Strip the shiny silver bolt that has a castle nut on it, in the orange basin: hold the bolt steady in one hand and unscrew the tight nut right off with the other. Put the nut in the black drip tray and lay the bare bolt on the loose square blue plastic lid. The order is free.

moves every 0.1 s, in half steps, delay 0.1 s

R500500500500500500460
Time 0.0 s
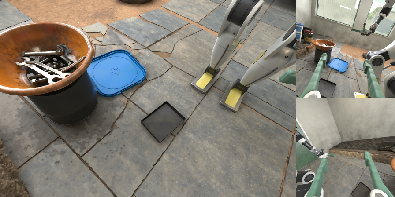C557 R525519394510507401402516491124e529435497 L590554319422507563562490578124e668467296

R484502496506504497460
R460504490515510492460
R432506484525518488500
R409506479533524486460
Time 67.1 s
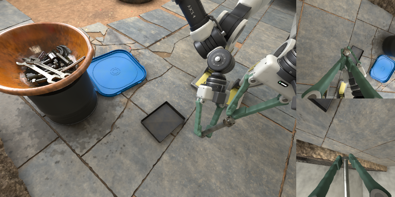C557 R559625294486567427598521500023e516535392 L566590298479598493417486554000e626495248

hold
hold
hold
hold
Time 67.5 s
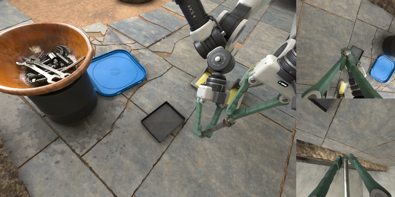C557 R559625294486567427598521500023e516535392 L566590298479598493417486554000e626495248

hold
hold
hold
hold
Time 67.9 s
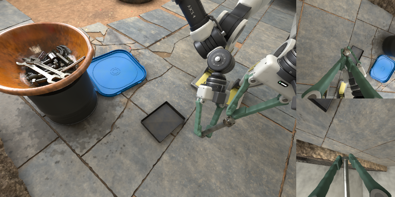C557 R558625294486567427598521500023e516535392 L566590298479598493417486554000e626495248

hold
hold
hold
hold
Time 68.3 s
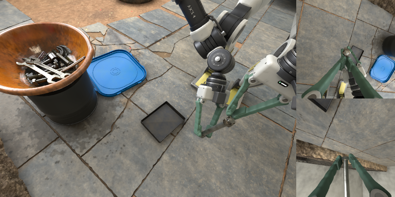C557 R558625294486567427598521500023e516535392 L566590298479598493417486554000e626495248

hold
hold
hold
hold
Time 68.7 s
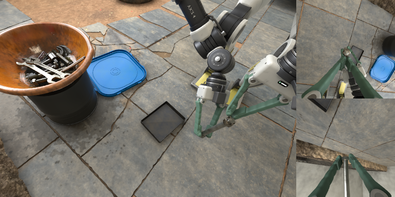C557 R559625294486567427598521500023e516535392 L566590298479598493417486554000e626495248

hold
hold
hold
hold
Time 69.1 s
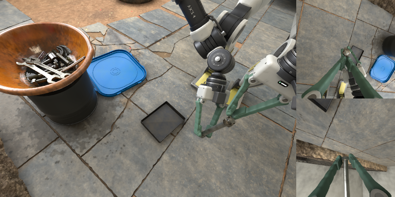C557 R558625294486567427598521500023e516535392 L566590298479598493417486554000e626495248

hold
hold
hold
hold
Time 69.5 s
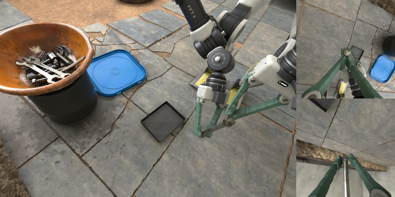C557 R558625294486567427598521500023e516535392 L566590298479598493417486554000e626495248

hold
hold
hold
hold
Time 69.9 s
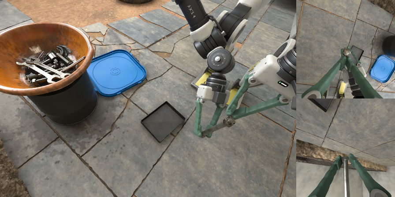C557 R559625294486567427598521500023e516535392 L566590298479598493417486554000e626495248

hold
hold
hold
hold
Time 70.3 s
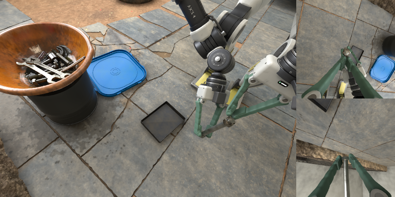C557 R558625294486567427598521500023e516535392 L566590298479598493417486554000e626495248

hold
hold
hold
hold
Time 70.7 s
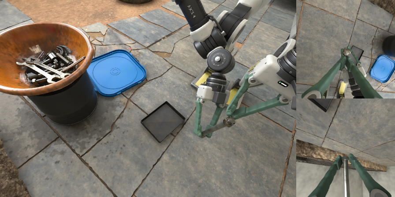C557 R558625294486567427598521500023e516535392 L566590298479598493417486554000e626495248

hold
hold
hold
hold
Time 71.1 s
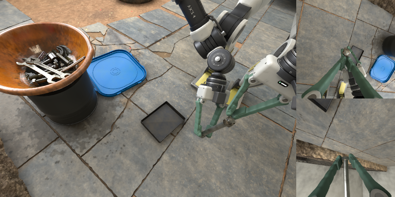C557 R559625294486567427598521500023e516535392 L566590298479598493417486554000e626495248

hold
hold
hold
hold
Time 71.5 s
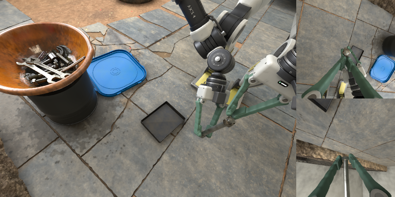C557 R559625294486567427598521500023e516535392 L566590298479598493417486554000e626495248

hold
R494492499 L504490497502512508540
R488484498498500499500 L508478493505522516540
R481478497496502498500 L510468490506530523540
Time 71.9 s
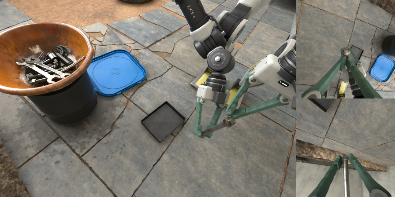C557 R558624294486566427598521500023e515534392 L567589297475597495420482558005e632494244

R480476499496502498500 L507464490505536528530
R478472495495500497500 L503464490505538532500
R476470494495500497500 L497464489504538534500
R472468494496502495500 L491464491501538537500
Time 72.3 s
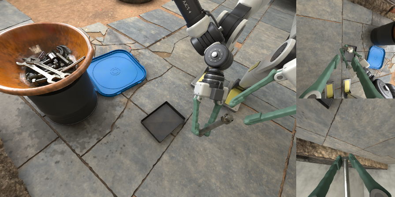C557 R553619293486565425598519499023e510532394 L568582295457590507443466575041e656492237

R469464495496502495500e465482506 L481464490499538540500
R466462495495502497500e460480506 L472466489497540544500
R465460493495500497500 L461466488495538547500
R465460493493500496500 L454468489494536549500
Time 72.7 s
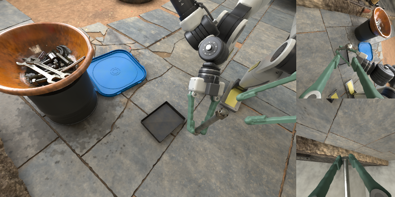C557 R547612292487563423599516497023e502528396 L563574293438575521477457587041e674491236

R464458492493502496500 L449468489490536552500e523508508
R464460494496502495500 L450468491488534552500
R465460493496502495500 L450468491488530552500
R464460492493502496500 L453470491488526552500
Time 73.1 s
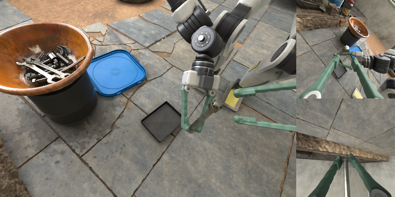C557 R539603291488560421599513495023e494524399 L553568291422551535515462591041e676493238

R467462494493502496500e469478511 L453470491487522554500
R471466496495500497500 L453468491484520555500
R475472496496500498500 L453468491484516555500
R480476496497500496500 L457470491486512551500
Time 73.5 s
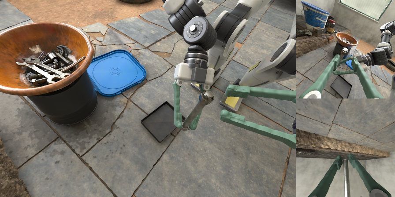C557 R532596289489557419599511494023e489520402 L542561289414523545542484589041e671500242

R484480496 L469478495490508540500
R488486498498500499500 L480484496492504528500
L489492499495502513500
L496496500
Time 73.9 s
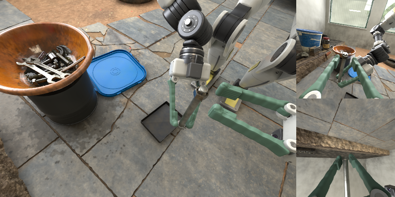C557 R529593289490557418599509494023e487518403 L537557288413504549549501587041e666505245

R500498500
hold
hold
hold
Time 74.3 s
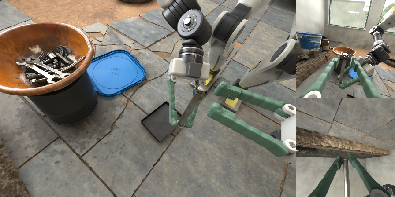C557 R529592289490556418599509494023e487518403 L536556288413503549549503587041e666505245

hold
hold
hold
hold
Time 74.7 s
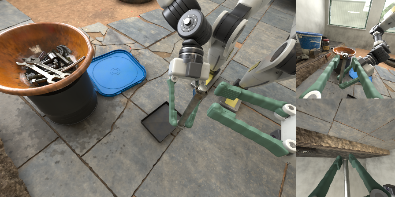C557 R529592289490556418599509494023e487518403 L536556288413503549549502587041e666505245

hold
hold
hold
hold
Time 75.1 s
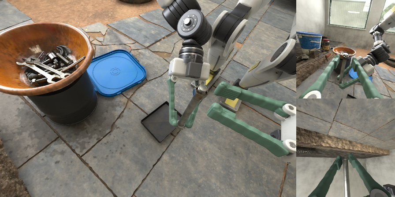C557 R529592289490556418599509494023e487518403 L536557288413503549549502587041e666505245

hold
hold
hold
hold
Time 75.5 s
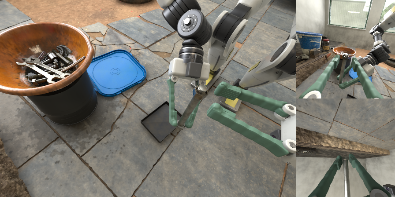C557 R529592289490556418599509494023e487518403 L536557288413503549549502587041e666505245

hold
hold
hold
hold
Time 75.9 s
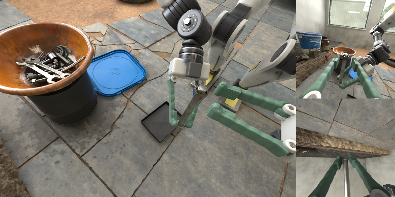C557 R529592289490556418599509494023e487518403 L536557288413503549549502587041e666505245

hold
hold
hold
hold
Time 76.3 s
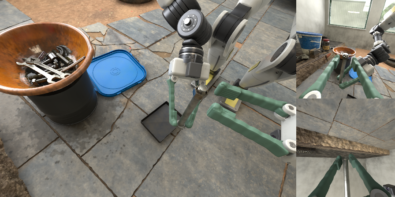C557 R529592289490556418599509494023e487518403 L536557288413503549549502587041e666505245

hold
hold
hold
hold
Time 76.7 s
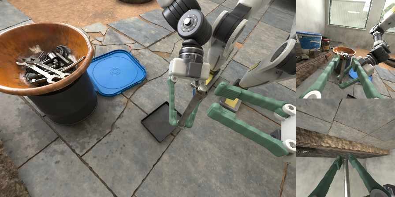C557 R529592289490556418599509494023e487518403 L536557288413503549549502587041e666505245

hold
hold
hold
hold
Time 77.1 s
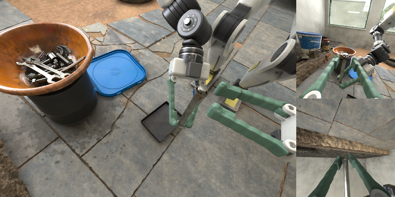C557 R529592289490556418599509494023e487518403 L536557288413503549549502587041e666505245

hold
hold
hold
hold
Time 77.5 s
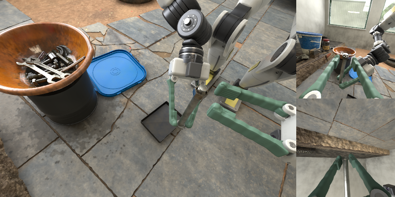C557 R529592289490556418599509494023e487518403 L536557288413503549549502587041e666505245

hold
hold
hold
hold
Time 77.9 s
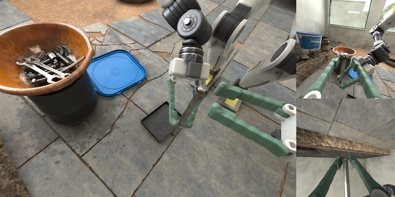C557 R529592289490556418599509494023e487518403 L536557288413503549549502587041e666505245

hold
hold
hold
hold
